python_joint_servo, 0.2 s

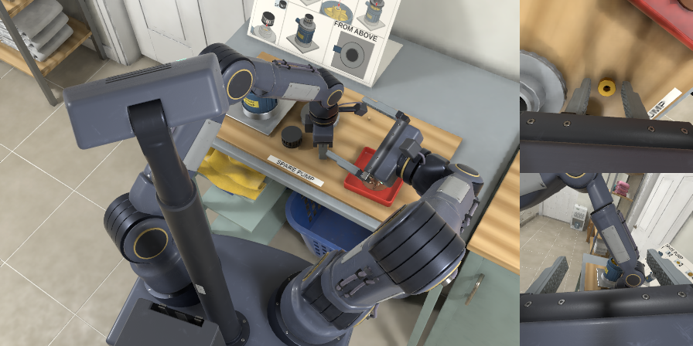R joints 19 -9 -7 132 69 79 25, 331 -141 362, 37 92 -7, 85 -31 42, 110. L joints -32 64 -11 77 -11 49 140, 513 -36 26, 0 0 -100, -96 -26 0, 42. Torso joints 567. Camera -342 -284 1244, 50 26 -83, 35 -93 -8
right.servo_j([0.338, -0.155, -0.122, 2.307, 1.201, 1.382, 0.441])
right.gripper.move(0.110)
left.servo_j([-0.566, 1.114, -0.190, 1.345, -0.185, 0.855, 2.439])
left.gripper.move(0.042)
torso.move(0.567)

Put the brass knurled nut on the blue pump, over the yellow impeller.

right.servo_j([0.339, -0.154, -0.122, 2.307, 1.201, 1.382, 0.439])
left.servo_j([-0.554, 1.114, -0.167, 1.343, -0.214, 0.862, 2.459])
left.gripper.move(0.002)
